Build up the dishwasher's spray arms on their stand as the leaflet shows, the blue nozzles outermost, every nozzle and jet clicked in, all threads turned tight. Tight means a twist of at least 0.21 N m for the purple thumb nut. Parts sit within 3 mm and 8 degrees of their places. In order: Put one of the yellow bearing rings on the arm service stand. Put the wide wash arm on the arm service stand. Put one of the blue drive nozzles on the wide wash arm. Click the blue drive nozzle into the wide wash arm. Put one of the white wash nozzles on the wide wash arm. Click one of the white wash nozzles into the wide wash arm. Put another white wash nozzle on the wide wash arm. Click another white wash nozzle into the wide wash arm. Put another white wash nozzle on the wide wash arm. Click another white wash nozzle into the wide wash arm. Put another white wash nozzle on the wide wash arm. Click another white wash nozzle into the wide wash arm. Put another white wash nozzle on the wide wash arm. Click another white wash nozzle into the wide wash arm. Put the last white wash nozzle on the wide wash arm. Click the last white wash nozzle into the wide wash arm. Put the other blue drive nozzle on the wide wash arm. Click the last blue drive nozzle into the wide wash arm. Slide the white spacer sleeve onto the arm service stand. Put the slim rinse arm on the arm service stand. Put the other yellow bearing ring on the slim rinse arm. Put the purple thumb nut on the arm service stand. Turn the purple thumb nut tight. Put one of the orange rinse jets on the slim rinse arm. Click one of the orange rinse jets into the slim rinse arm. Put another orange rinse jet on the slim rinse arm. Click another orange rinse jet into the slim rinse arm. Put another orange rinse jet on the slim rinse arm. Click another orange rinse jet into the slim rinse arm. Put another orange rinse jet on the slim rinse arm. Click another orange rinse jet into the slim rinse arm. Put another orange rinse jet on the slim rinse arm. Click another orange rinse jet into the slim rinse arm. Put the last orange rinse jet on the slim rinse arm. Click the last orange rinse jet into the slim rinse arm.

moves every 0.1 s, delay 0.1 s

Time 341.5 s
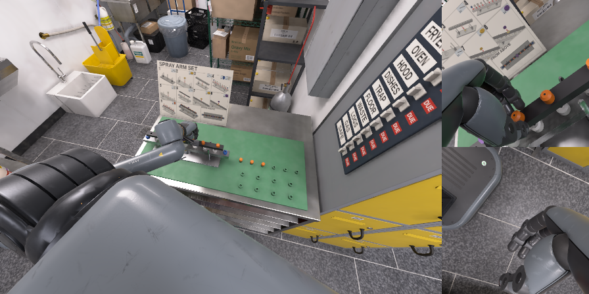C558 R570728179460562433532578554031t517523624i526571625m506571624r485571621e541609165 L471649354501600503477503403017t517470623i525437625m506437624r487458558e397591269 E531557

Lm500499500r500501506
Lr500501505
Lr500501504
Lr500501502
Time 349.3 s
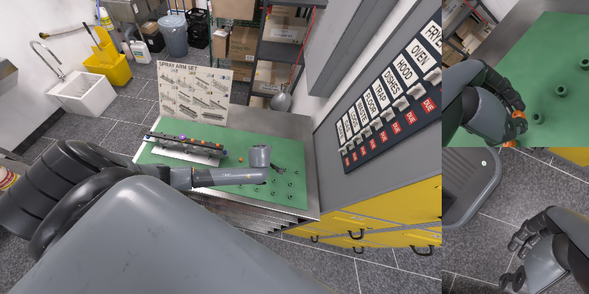C558 R570728179460562433532578554031t517523624i526571625m506571624r485571621e541609165 L549667340500600500452500412007t517465623i525441625m506442624r487458556e448614294 E531557

L456484530500496500500e466489507
L456483530500496500500
L456482529500496500500
L455482527500496500500t501488496i499507498m500505498
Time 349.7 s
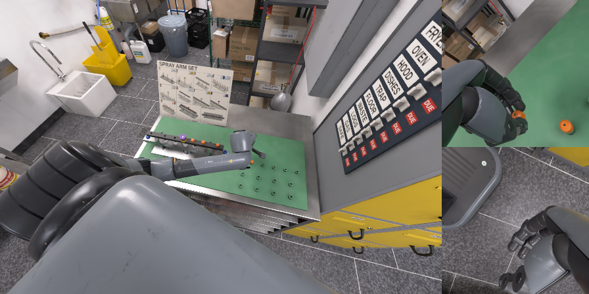C558 R570728179460562433532578553031t517523624i526571625m506571624r485571621e541609165 L531660352500600500458500409007t517465623i525441625m506442624r486457556e434610296 E531557

L453482524500496500500
L451482521500496501500t502486495i499508497m500506497
L449482516500496501500t502490497i500506498m500504498e464479497
L449482512500497500500
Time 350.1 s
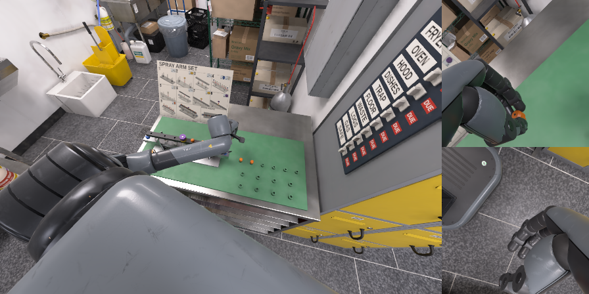C558 R570728179460562433532578554031t517523624i526571625m506571624r485571621e541609165 L510652363500600500463500407007t517465623i525441625m506442624r486457556e419602295 E531557

L448482507499497500500t501490497
L447482503499496501500t501488496i499507498m500505498
L448482498500496501500t501486495i499508497m500506497
L448483494500496500500t502484494m500507497
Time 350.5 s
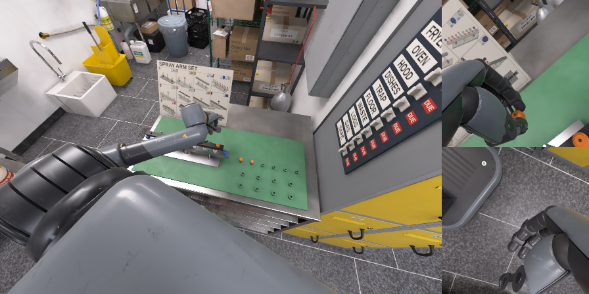C558 R570728179460562433532578554031t517523624i526571625m506571624r485571621e541609165 L487644365500600500468500405007t517465623i525441625m506442624r486457556e403591288 E531557

L448483492500496500500t502485495i499509497
L448483491500497501500
L449484491500497501500t502484494
L452488492500496500500
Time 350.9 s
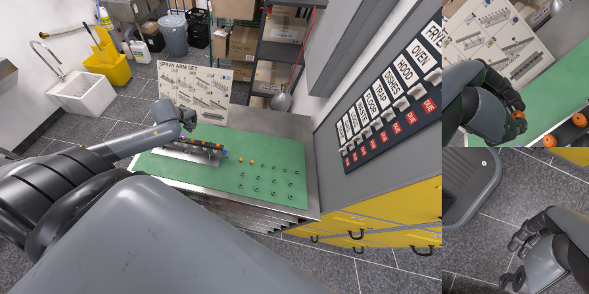C558 R570728179460562433532578554031t517523624i526571625m506571624r485571621e541609165 L464637362500600500473500404006t517465623i525441625m506442624r486457556e391578274 E531557

L461501493
L471514495499498501500t502486495
L484520498
L494520500t502488496i499508497m500505498
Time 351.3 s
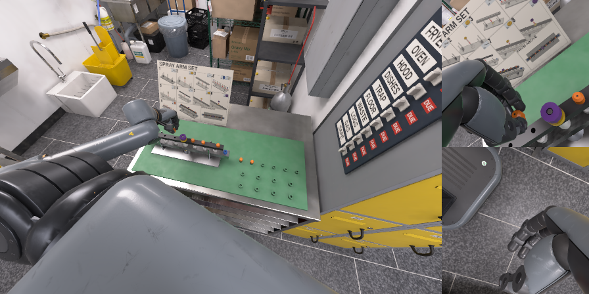C558 R570728179460562433532578554031t517523624i526571625m506571624r485571621e541609166 L448639360500600500477500403006t517464623i525441625m506442624r486457556e388575265 E531557

L499513500t502491498i500506498m500504499
Lt502491497
hold
hold
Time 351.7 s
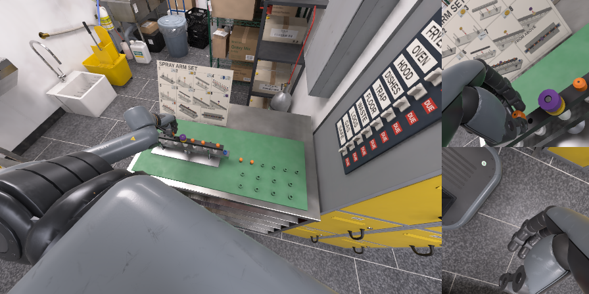C558 R570728179460562433532578554031t517523624i526571625m506571624r485571621e541609165 L448643359500600500477500403007t517465623i525441625m506442625r486457556e389577265 E531557

L502504498505500498500
L504508496508500497500
L502509497506500498500t501489497m500504498
L500508501
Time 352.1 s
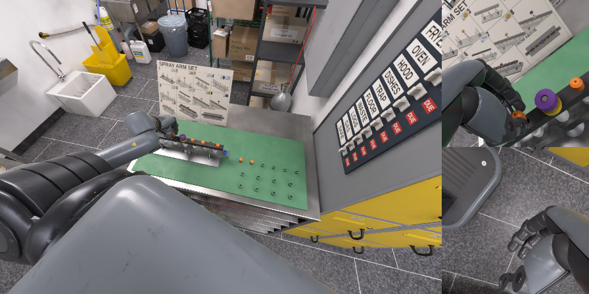C558 R570728179460562433532578554031t517523624i526571625m506571624r485571621e541609165 L449645358502600507477507403007t517465623i525441625m506442624r486457556e391581259 E531557

L499508502
L500507501
L500505500e500500501
Lt501491497
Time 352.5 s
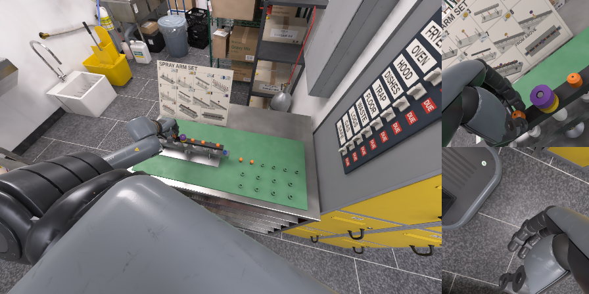C558 R570728179460562433532578554031t517523624i526571625m506571624r485571621e541609165 L448648359503600508477508403007t517465623i525441625m506442624r486457556e392583259 E531557

hold
Li500505498m500503498
Lt501493498i500504499m500502499
Lt500498500i500501500m500501500
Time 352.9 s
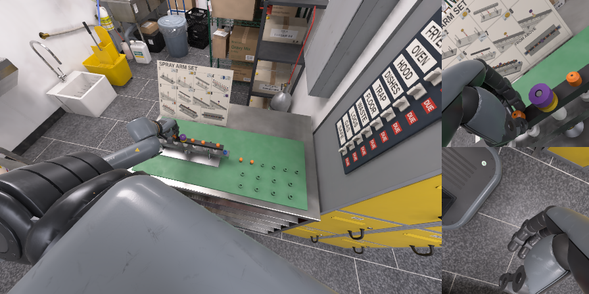C558 R570728179460562433532578554031t517523624i526571625m506571624r485571621e541609165 L448648359503600508477508403007t517465623i525441625m506442624r486457556e391582259 E531557

Lt500501500i500499500m500500501
Lt500501500m500499500
Lt500502500i500498500m500498500
Lt500502500i500498500m500497499
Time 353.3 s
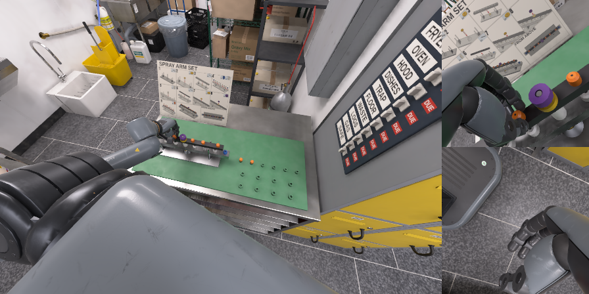C558 R570728179460562433532578554031t517523624i526571625m506571624r485571621e541609165 L448648359503600508477508403011t517467623i525439625m506440625r486457556e391582259 E531557

Lt500503500i500497500m500497500
Lt500502500
Li500498500m500498500r500502505
Lt500501500r500501505
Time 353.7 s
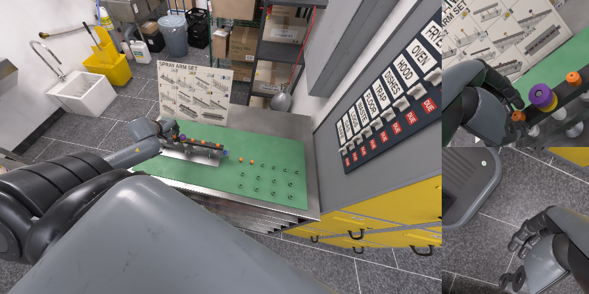C558 R570728179460562433532578554031t517523624i526571625m506571624r485571621e541609165 L448648359503600508477508403016t516470623i525437625m506437625r486457556e391582259 E531557

Lr500500506
Lm500499500r500501506
hold
Lr500501503
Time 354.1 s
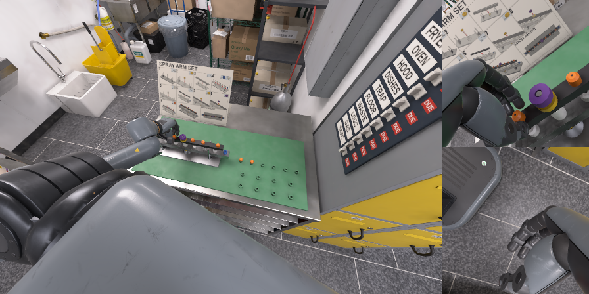C558 R570728179460562433532578554031t517523624i526571625m506571624r485571621e541609165 L448648359503600508477508403018t516470623i525436625m506436624r487459564e391582259 E531557

L500499500
L500496500r500500501
L500494501
L500495501
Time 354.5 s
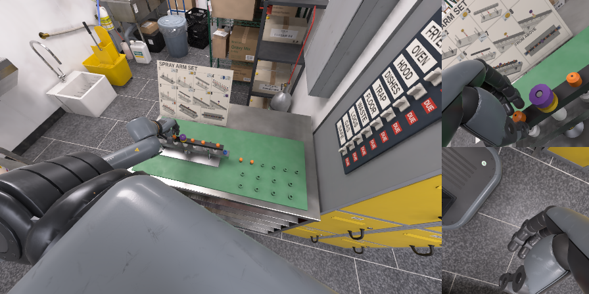C558 R570728179460562433532578554031t517523624i526571625m506571624r485571621e541609165 L448647359503600508477508403018t516470623i525436625m506436624r487460566e391582260 E531557

hold
hold
hold
Lt500496500i499506500m500505500
hold
